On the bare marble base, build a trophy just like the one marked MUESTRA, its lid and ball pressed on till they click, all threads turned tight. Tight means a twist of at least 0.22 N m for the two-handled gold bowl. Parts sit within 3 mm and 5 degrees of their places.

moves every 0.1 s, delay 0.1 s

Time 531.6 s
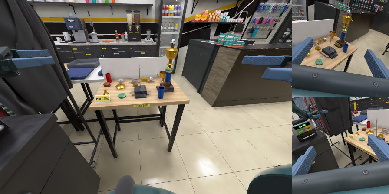C535 R562518304409507542542503591110e616586261 L422518331573507568568503427110e442479264

hold
L502495503
L505488507
L510478513
L513470519
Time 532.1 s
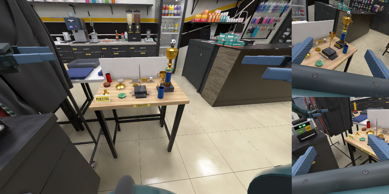C535 R562518304409507542542503591110e616586261 L424515333573507568568502427110e443478264

L516465523
L516462524
L517461523
L517461524
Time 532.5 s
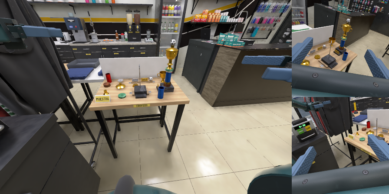C535 R562518304409507542542503591110e616586261 L430500342573507568568503427110e448477262

L516464523
L515465522
L512472517e504505506
L508481512e505506508
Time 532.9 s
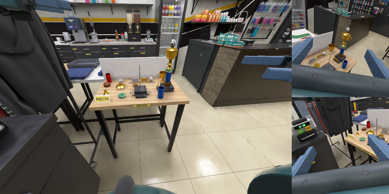C535 R562518304409507542542503591110e616586261 L437484351573508568568503427110e450477261

L504490507
hold
hold
hold
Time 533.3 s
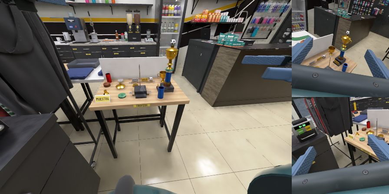C535 R562518304409507542542503591110e616586261 L438481354573507568568503427110e452479263

hold
L500499500
R500496500e500496500 L500496500e499496500
R500490500e500490500 L500490500e499490500
R500483500e500483500 L500483499e499483501
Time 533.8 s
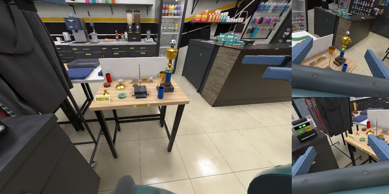C535 R562518304409507542542503591110e616586261 L438480354573507568568503427110e452479263

R500478500e501478500 L500478499e499479500
R500474500e503474501 L500474500e499478500
R500474500e502475501 L500475500e499479500
R500477500e501477501 L500477500e499479501
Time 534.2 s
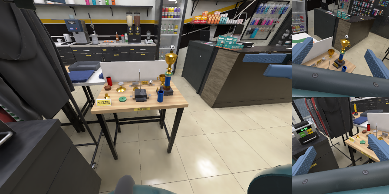C535 R562516304409508542542503591110e617586262 L438479354573507568568503427110e451480263

R500479500e500479500 L500479500e499479501
R500481500e499481499 L500481500e500480501
R500480500e499481500 L500481500e500480501
R500480500e499480500 L500480500e499480501
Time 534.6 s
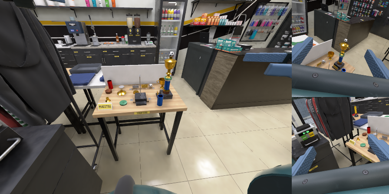C535 R562516304409507542542503591110e617585262 L438479354573507568568503427110e451480263

R500480500e500480500 L500479500e499479500
R500480500e499480499 L500480500e499479500
R500479500e500479500 L500479500e500479501
R500479500e500479500 L500479500e500479501
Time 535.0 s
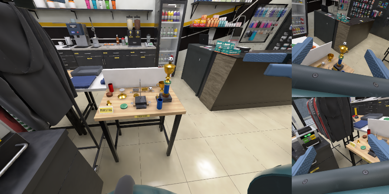C535 R562516304409507542542503591110e617585262 L438479354573507568568503427110e451480263

R500479500e500479500 L500480500e500479501
R500482500e498482499 L500483500e500479501
R500488500e496488498 L500488500e500482501
hold
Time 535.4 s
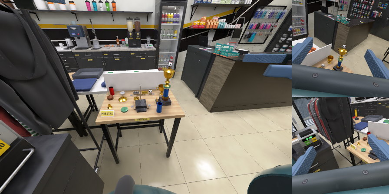C535 R562517304409507542542503591110e617586262 L438480354573507568568503427110e452480263

hold
R500500500
hold
hold
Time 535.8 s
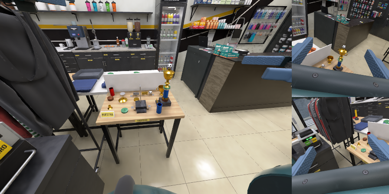C535 R562518304409507542542503591110e616586261 L438481354573507568568503427110e452479263

B501500500
B507499502
B519497505
B534494508
B547493510
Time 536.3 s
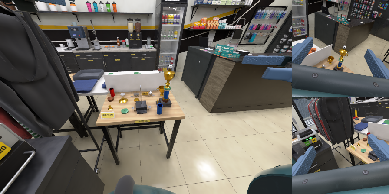C535 R562518304409507542542503591110e616586262 L438480354573507568568503427110e452479264

B555492512
B560491513
B562490514
B560491514
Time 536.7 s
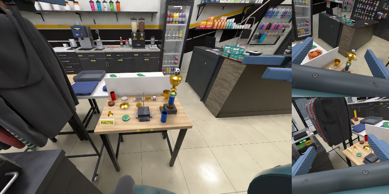C535 R562518304409507542542503591110e616586261 L438481354573507568568503427110e452479263

B554492512
B544493510
B532495508
B518497505
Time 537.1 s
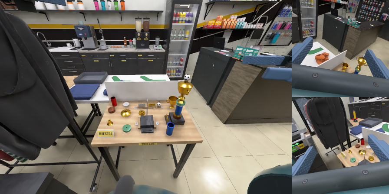C535 R562518304409508542542503591110e616586262 L438481354573507568568503427110e452479264

hold
hold
hold
hold
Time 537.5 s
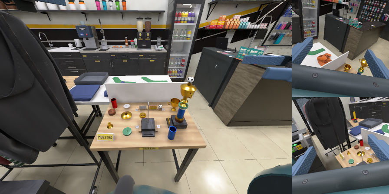C535 R562518304409507542542503591110e616586261 L438481354573507568568503427110e452479263

hold
hold
hold
R494497508500497501500
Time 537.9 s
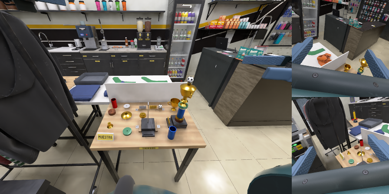C535 R562518304409507542542503591110e616586261 L438481354573507568568503427110e452479263

R486493518500493503493
R478489528499488504500
R472488535499486504489
R469491541498490502500
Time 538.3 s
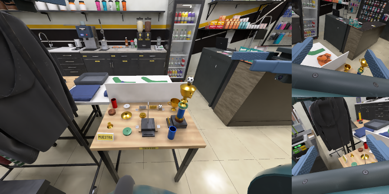C535 R555515312405504530530505595099e619578267 L438481354573507568568503427110e452479263

R469497545496496498495e506466523
R470506548493504493500
R471515549491511488496
R473523548490517485500e500468518
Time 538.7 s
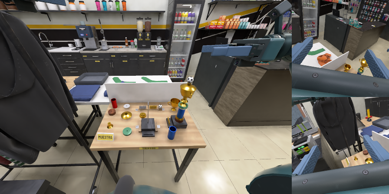C535 R542515331404512526527511595089e621563276 L438481354573507568568503427110e452479263

R476529545489520483497e491477525
R477535543488522483500e484485529
R479539540487523484497
R480543536486523485500
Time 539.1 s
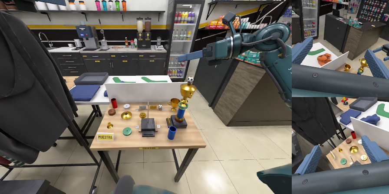C535 R533526347418536544552515584086e618556284 L438481354573507568568503427110e452479263

R482545533486523486497
R482547531486523486500
R484547529487522487497
R486548528489520489500
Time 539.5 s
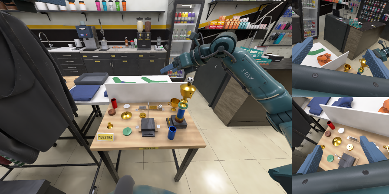C535 R525545362445561556578516560080e607555297 L438481354573507568568503427110e452479263

R488550526490518490500
R490550525491516491500
R491551524493514493496
R493552523494512495500
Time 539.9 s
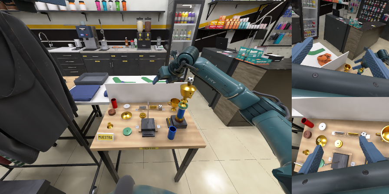C535 R519568374472578557594510533073e591558307 L438481354573507568568503427110e452479263

R495552521495510496500
R496552521496509496500
R496552521497508496496
R496553521497508497500
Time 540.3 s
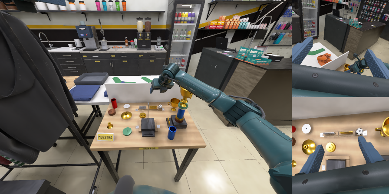C535 R517587382484582554598506520073e584563309 L438481354573507568568503427110e452479263

R496552520497508497500
R496551519497508497500
R496547518498508497500
R497536514498506498500
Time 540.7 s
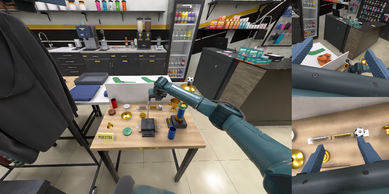C535 R516609391494586551600501509069e573569310 L438481354573507568568503427110e452479263

R497524509499504499497
R498512504
hold
R500500500
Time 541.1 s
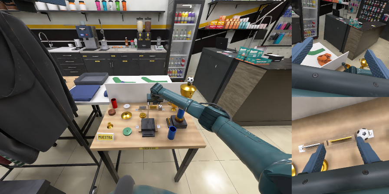C535 R515621395499587550600499503066e565571311 L438481354573507568568503427110e452479263

hold
hold
hold
R499510504
R499519508
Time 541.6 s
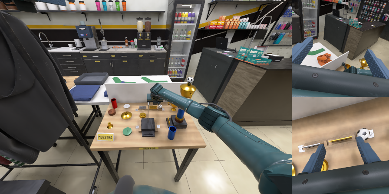C535 R515621395499586550600500503066e565571311 L438481354573507568568503427110e452479263

R498523509500499500500
R498520508
R499517506
R500512504
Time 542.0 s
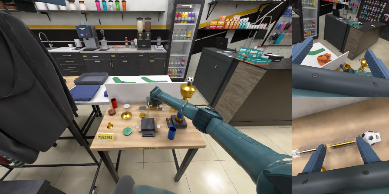C535 R514630399499587550600499504066e559573311 L438481354573507568568503427110e452479263

R500507502
hold
R500500501
R500499501500500500482
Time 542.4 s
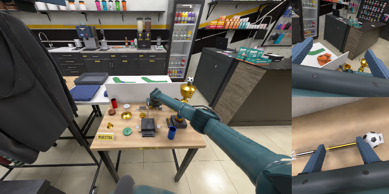C535 R514632400499587550600500504066e557573310 L438481354573507568568503427110e452479263

hold
hold
hold
hold
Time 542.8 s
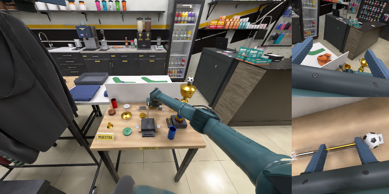C535 R514632400499587550600499504059e557573311 L438481354573507568568503427110e452479263

hold
R500489500
R498477499500501500500
R489469495500506500500
R479468488500513500500
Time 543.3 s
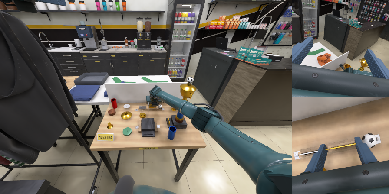C535 R514626399499586550600499502059e558572311 L438481354573507568568503427110e452479263

R468472480500517499500
R463477473500519499500
R461482466500518500500e473490503
R462485462500516500500
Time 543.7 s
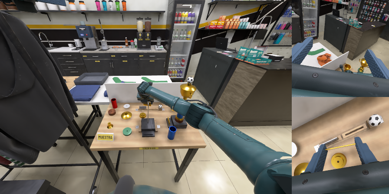C535 R498614388513586549597500475059e548567313 L438481354573507568568503427110e452479263

R469488458499513500500e485493500
R474491452499509500500e493497500
R486494448500505500500e508497502
R496499446499501500500e519498503
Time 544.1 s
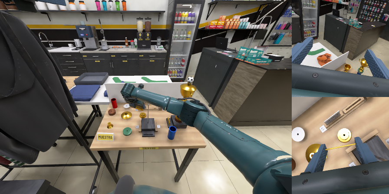C535 R487610369520586547592500462059e546565313 L438481354573507568568503427110e452479263

R508507448499494500500e531497504
R516515451499488500500e539502501
R523522455499484500500
R526526457498482500500
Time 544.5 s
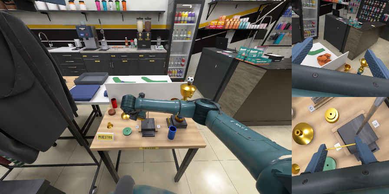C535 R491613350514586549596500472059e556565314 L438480354573507568568503427110e452479263

R526527460499481499500
R524524464499482499500
R518518473499486500500
R512512482499491500500
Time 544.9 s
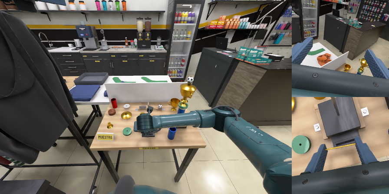C535 R502623334501586550600500497059e574570310 L438480354573507568568503427110e452479263

R506507491
hold
hold
hold
R499503510501499498500
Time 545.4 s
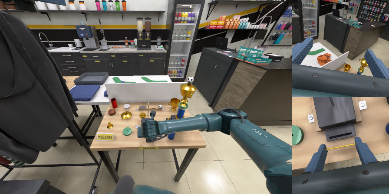C535 R504626331499587550600500503059e579571308 L438480354573507568568503427110e452479263

R499506519502499495500
R500507519502499495500
R500507513502500497500
R500507507
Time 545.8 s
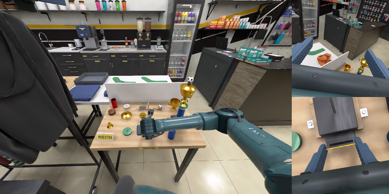C535 R504628336503586552600494504059e577570308 L438481354573507568568503427110e452479263

R500506502
R499504500
R499502500
R499501501
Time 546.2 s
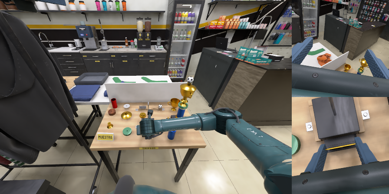C535 R503630338503585552600494504059e576571308 L438480354573507568568503427110e452479263

R499500501500500501500
R500501501500500504500
R501502501500500507500
R501503501
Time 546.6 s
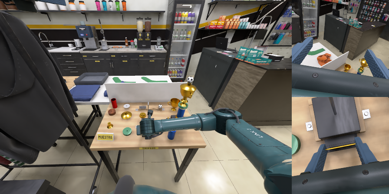C535 R503630338502585552600495504059e577572308 L438480354573507568568503427110e452479263

R500504501501500502500
R500505501
R500504501500500500515
hold
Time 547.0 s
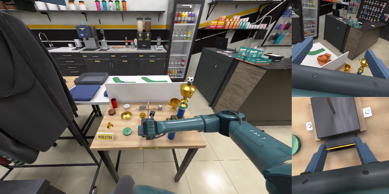C535 R504632338498585552600500504059e579573307 L438480354573507568568503427110e452479263

hold
hold
hold
hold
hold
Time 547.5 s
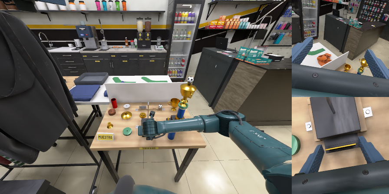C535 R503632338498585552600500504074e579573307 L438480354573507568568503427110e452479263

hold
R501500499
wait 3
R500491495
R501481490501499500500e504490503
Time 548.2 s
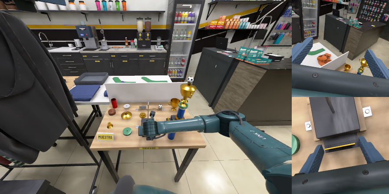C535 R504632338498585552600500504074e579573307 L438480354573507568568503427110e452479263

R503470488501498501500
R506463487501495501500
R512457492502490502500
R517455497504485502500
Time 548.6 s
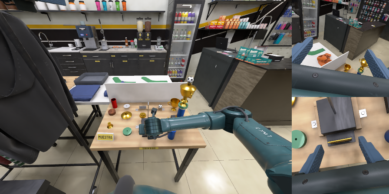C535 R505621333495585553600501507074e583568308 L438480354573507568568503427110e452479263

R521453500504483503500
R521453500504482503500e545468480
R521453500504482503500
R521453500505482503500
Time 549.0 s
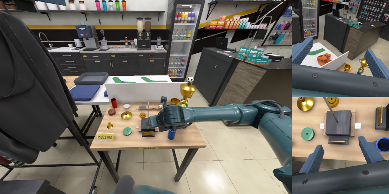C535 R514599332477581555594504534074e604553299 L438480354573507568568503427110e452479263

R521454500505482503500
R521453500505482503500
R521453499504482503500
R521453499504481503500
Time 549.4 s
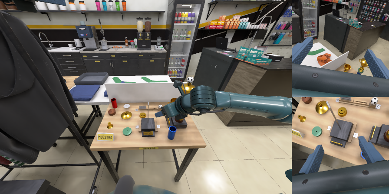C535 R523579332460575552582505557074e619544284 L438481354573507568568503427110e452479263

R521453499505481503500
R521453499505482503500
R521453499504482503500
R521454498504481503500
